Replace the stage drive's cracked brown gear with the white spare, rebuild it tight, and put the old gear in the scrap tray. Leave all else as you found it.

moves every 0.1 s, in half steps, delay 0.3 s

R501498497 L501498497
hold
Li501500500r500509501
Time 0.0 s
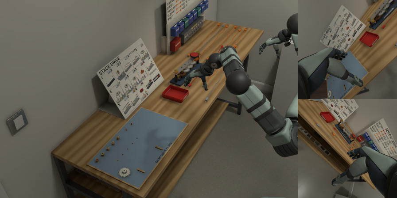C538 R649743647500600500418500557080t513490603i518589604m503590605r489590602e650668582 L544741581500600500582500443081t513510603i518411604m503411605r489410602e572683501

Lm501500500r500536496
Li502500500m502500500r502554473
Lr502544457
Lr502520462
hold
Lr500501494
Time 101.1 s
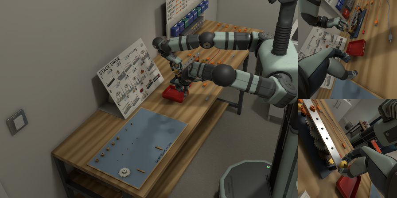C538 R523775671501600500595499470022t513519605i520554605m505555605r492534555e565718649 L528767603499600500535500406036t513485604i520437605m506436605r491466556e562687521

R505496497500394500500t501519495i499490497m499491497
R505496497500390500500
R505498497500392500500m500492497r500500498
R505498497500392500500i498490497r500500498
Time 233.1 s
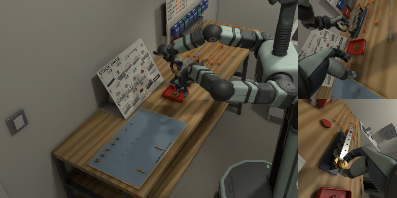C538 R523775671500600500574500567028t512519604i520559605m505560605r492534551e569697630 L528766601499600501537501407040t513487605i520435605m506434606r491466555e560700515

R503498501500394500500e529440542
R501498502500394500500e527446556
R501498502501392502500
R500500500501392502500
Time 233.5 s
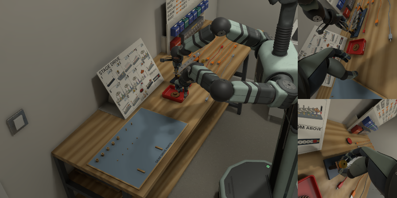C538 R523775671500600500504500600029t513519604i520560605m505560605r492534555e577683623 L528766601499600501537501407040t513487605i520435605m506434606r491466555e560700515

R502500499500394500500
R502498499500392500500
R501498502498392501500
R499498503498394501500
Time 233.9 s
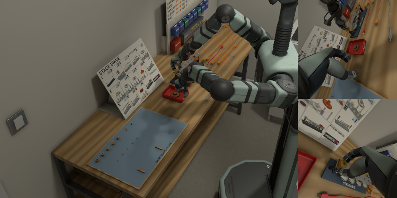C538 R523776671500600500432500573029t513519604i520560605m505560605r492534555e583673634 L528766601499600501537501407040t513487605i520435605m506434606r491466555e560700515

R499498503498394501500
R501498502500392500500
R503500501500392500500
R503500501500392500500
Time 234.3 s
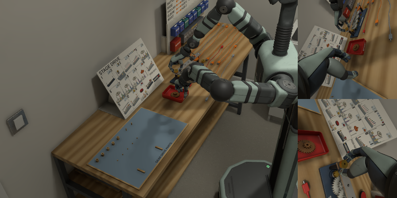C538 R523776671500600500400500502029t513519604i520560605m505560605r492534555e586672654 L528766601499600501537501407040t513487605i520435605m506434606r491466555e560700515

R502498499498394501500
R504498498498392501500
R504500498500400500500
R504502498502412499500
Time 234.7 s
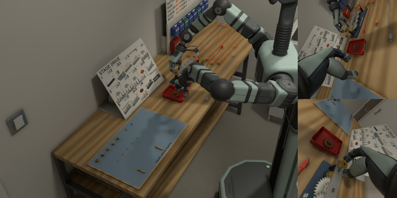C538 R523776671500600501429500430029t513519604i520560605m505560605r492534555e584682669 L528766601499600501537501407040t513487605i520435605m506434606r491466555e560700515

R504500500502418499500e488604535
R504498505503416501500e488584512
R506494499500412500500
R506496495499402498500e464564453
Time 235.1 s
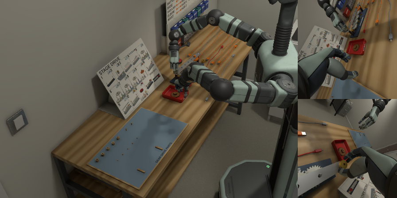C538 R523776670500600500495500400029t513519604i520560605m505560605r492534555e579702678 L527766601499600501537501407040t513487605i520435605m506434606r491466555e560700515

R506498495501396497500e458540436
R506498493502392499500e465510426
R503496492500392500500e468492433
R504494494501394502500e476478436
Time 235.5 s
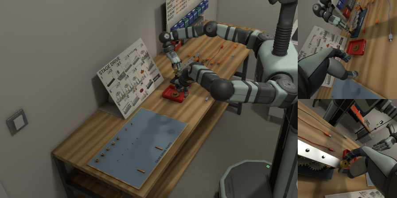C538 R523776672499600500558501419029t513519604i520560605m505560605r492534555e574718677 L528766601499600501537501407040t513487605i520435605m506434606r491466555e560700515

R505496496503398501500e484474443
R505496497502434499500
hold
R504500500500496500500
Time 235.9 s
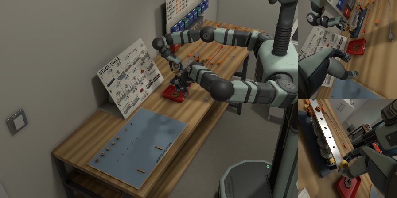C538 R523776671500600500599500485029t513519604i520560605m505560605r492534555e568716663 L527766601499600501537501407040t513487605i520435605m506434606r491466555e560700515

hold
R504498500
Rt500501500i500498500m500499500
Rt500504500i500495500m500495500
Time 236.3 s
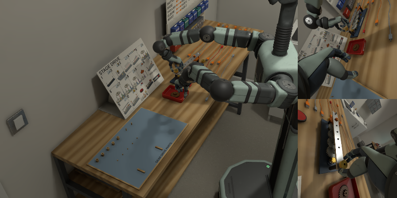C538 R523776671500600500599500515029t513519604i520560605m505560605r492534555e567713659 L528766601499600501537501407040t513487605i520435605m506434606r491466555e560700515

R505498497500502500500i500495500
Rt500504500i500495500m500495500
R504498500500502500500t500501500i500495500m500495500
R504498500501504502500t500499500i500498500m500499500
Rt501506499i500497499m500497499
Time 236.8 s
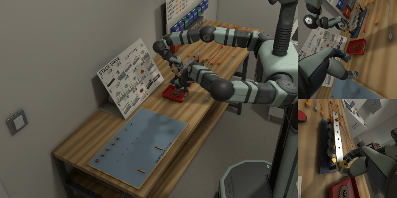C538 R523776671500600500599500515023t513521604i520556605m505557605r492534555e567713659 L528766601499600501537501407040t513487605i520435605m506434606r491466555e560700515

R504500498500502500500t501513497i499495498m500495497r500500498
R504500498500506500500t502518495i499492498m500492497
R504498498500542500500i499492498r500500497
R504498498500582500500i499491497m499492497
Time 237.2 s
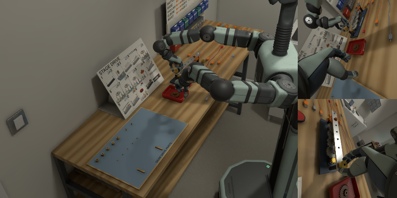C538 R523775671500600500599500513021t513521604i520554606m505555606r492534555e567713659 L528766601499600501537501407040t513487605i520435605m506434606r491466555e560700515

R504498500500602500500m499491497r500500498
R504498500500606500500r500500498
R504498500500606500500r500500498
R504498498500606500500
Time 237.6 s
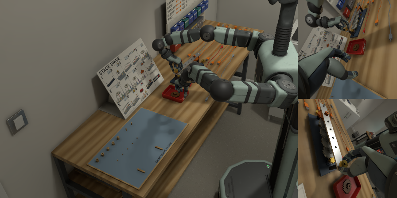C538 R523776671500600500598500482018t512524604i521554606m505555605r492534552e568714662 L527766601499600501537501407040t513487605i520435605m506434606r491466555e560700515

R504498498501606502500t504516495r500500498
R502498499501606502500
R503498501500606500500
R503498501500606500500r500501499
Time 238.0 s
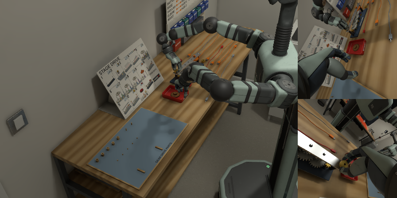C538 R523776671501600500556500417018t512524604i521554605m505554605r492534550e575706675 L528766601499600501537501407040t513487605i520435605m506434606r491466555e560700515

R504498498500606500500e572468554
R504498498501608502500
R504498498501608502500
R502498499500606500500i498490497r499501499
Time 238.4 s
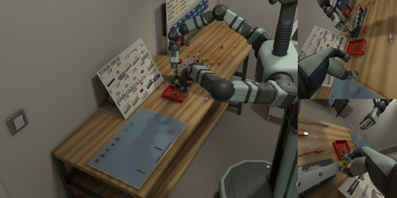C538 R523776671501600500480500402018t513524604i521554605m505554605r492534548e589695687 L528766601499600501537501407040t513487605i520435605m506434606r491466555e560700515

R502498499502606499500
R502498499502606499500
R502498499500606500500
R504498500501606502500e448474443
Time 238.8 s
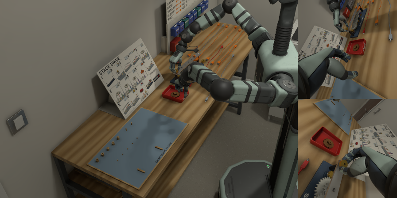C538 R523776671501600499416500446018t513524604i521554605m505554605r492535548e603690695 L528766601499600501537501407040t513487605i520435605m506434606r491466555e560700515

R504498500503606501500
R502498499502608499500
R502498499500608500500
R503498501500608500500
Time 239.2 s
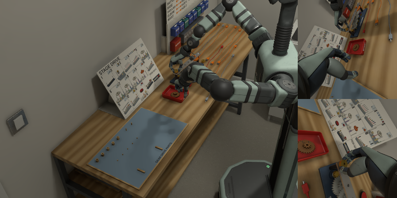C538 R523776671500600499402501522018t514524604i521554605m505554605r491536547e598684688 L527766601499600501537501407040t513487605i520435605m506434606r491466555e560700515

R503500501500608500500
R505500502502608499500e439532390
R505500502502608499500e449534378
R504498503502606499500e455550382
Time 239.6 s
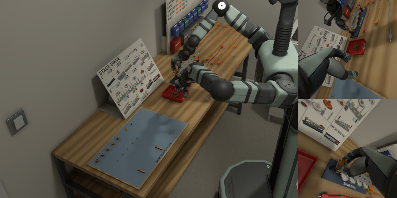C538 R523776671501600499447501585017t514523604i521554605m505553605r491536547e582683668 L527766601499600501537501407040t513487605i520435605m506434606r491466555e560700515

R504498503501594502500t500517495m500495497r500501500e460566406
R504498503501580502500
R504498505500574500500e472596445
R504500503498574501500e476592454
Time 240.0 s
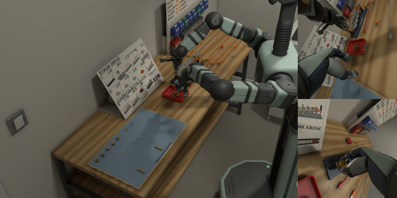C538 R523776671501600500524500597017t514523604i521553605m505552605r491536547e571691644 L527766601499600501537501407040t513487605i520435605m506434606r491466555e560700515

R504498500500572500500e488578484
R504498500500578500500t505517495m500492497
R504498500500592500500e489554547
R504498500497602499500e494532576
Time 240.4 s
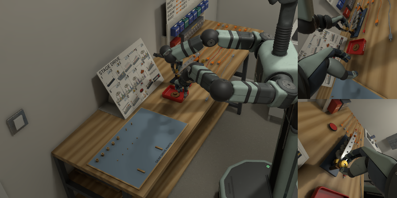C538 R523776671499600500574501567018t510523604i521553605m505554605r491537547e565708632 L527766601499600501537501407040t513487605i520435605m506434606r491466555e560700515

R505498502497604499500e501524586
R505498502500606500500e507518581
R505498502500610500500e510506573
R507498501498594501500e511492557
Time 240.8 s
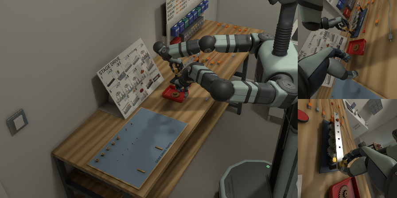C538 R523776670499600500600501508017t512524604i521554605m505554605r491537547e564718641 L528766601499600501537501407040t513487605i520435605m506434606r491466555e560700515

R504498500498556501500
R504498500500518500500
hold
hold
